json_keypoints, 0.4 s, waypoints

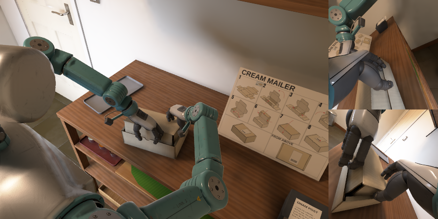R 580 4 106, 8 22 -97, 32 92 23, 55, tips 14 11 124, 21 82 125, 4 81 125. L 459 46 102, 1 0 -100, -43 90 -1, 45, tips 15 -16 125, 21 -77 125, 3 -77 125. Base. Camera 6 -423 847, 56 47 -68, 62 -78 -3
{"right": {"points": [569.7, -22.3, 222.6, 567.9, -30.7, 97.1, 591.8, 38.4, 114.7], "thumb": [14.4, 11.4, 124.4], "index": [21.4, 82.4, 125.4], "middle": [4.3, 80.9, 124.9]}, "left": {"points": [457.6, 46.1, 222.4, 444.6, 75.3, 102.2, 472.5, 16.1, 102.6], "thumb": [15.0, -16.4, 124.6], "index": [21.1, -76.8, 125.3], "middle": [3.5, -76.9, 125.2]}, "base": [0.0, 0.0, 0.000]}

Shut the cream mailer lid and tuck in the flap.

{"right": {"points": [569.9, -22.0, 215.6, 570.4, -23.7, 92.3, 588.5, 28.7, 104.8], "thumb": [15.6, 17.6, 124.2], "index": [20.5, 74.5, 125.5], "middle": [4.3, 78.9, 124.8]}, "left": {"points": [457.9, 46.2, 221.4, 444.5, 75.4, 101.2, 472.6, 16.0, 101.6], "thumb": [14.6, -16.9, 123.8], "index": [21.1, -77.0, 125.3], "middle": [3.8, -77.1, 125.2]}, "base": [0.0, 0.1, 0.001]}
